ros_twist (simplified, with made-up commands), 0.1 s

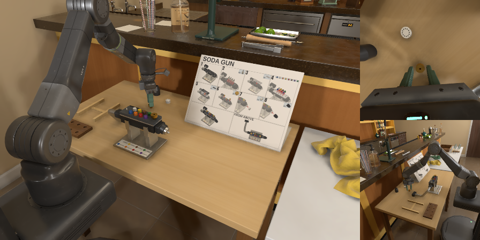R 658 98 811, 0 0 -100, -68 -74 0, 34. Base. Camera -220 -609 1416, 72 44 -54, 51 -86 -2

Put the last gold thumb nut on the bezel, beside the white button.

twist: {linear: {x: 0.000, y: -0.001, z: -0.023}, angular: {x: 0.00, y: 0.00, z: 0.00}}
gripper: {position: 0.034}
cmd_vel: {linear: {x: 0.000, y: 0.000}, angular: {z: 0.00}}
